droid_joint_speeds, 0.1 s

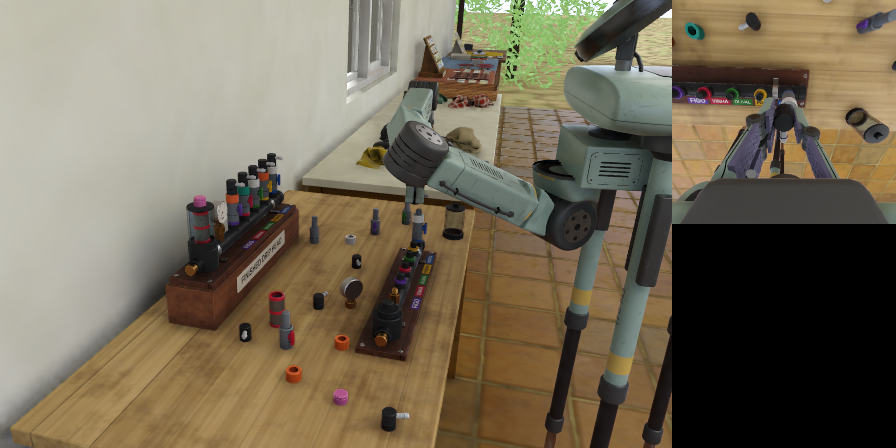R joints -27 113 69 119 60 96 90, 515 -236 992, 0 0 -100, -13 -99 0, 22. Torso joints 617. Base. Camera 559 1189 1459, 10 -93 -36, -99 -12 2

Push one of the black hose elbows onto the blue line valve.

[0.07, 0.01, 0.05, 0.01, 0.00, -0.01, -0.03, 0.91, 0.000, 0.000, 0.000, 0.00]
